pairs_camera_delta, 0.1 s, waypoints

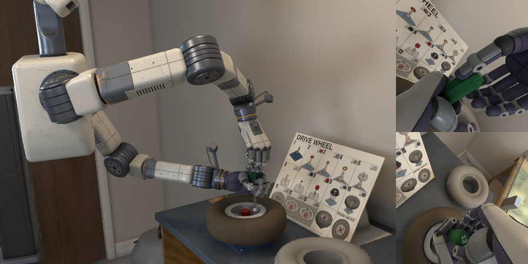R 172 97 1491, -13 86 50, 54 49 -69, 27, tips 16 26 124, 21 69 125, 4 67 125, -12 65 122, -28 66 109. L 202 160 1454, 47 21 -86, -88 10 -46, 10, tips 15 -7 124, 19 -31 83, 6 -33 82, -9 -30 79, -18 -32 71. Base. Camera 1562, -6 -97 -24

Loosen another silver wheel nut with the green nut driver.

R: position x=+0 y=+0 z=+1 rotation rx=-3.3 ry=-52.1 rz=-12.7 grip=-16 thumb thumb_x=+3 thumb_y=+31 thumb_z=-12 index index_x=-1 index_y=-21 index_z=-7 middle middle_x=+1 middle_y=-11 middle_z=-4 ring ring_x=+0 ring_y=-3 ring_z=+0 little little_x=+0 little_y=-2 little_z=+0 | L: position x=+0 y=+0 z=+0 grip=+1 thumb thumb_x=-1 thumb_y=+0 thumb_z=+0 index index_x=+0 index_y=+0 index_z=-1 middle middle_x=+0 middle_y=+0 middle_z=+0 ring ring_x=+0 ring_y=+0 ring_z=-1 little little_x=+1 little_y=+0 little_z=+1 | base forward=+0 left=+0 turn_left=+0.0
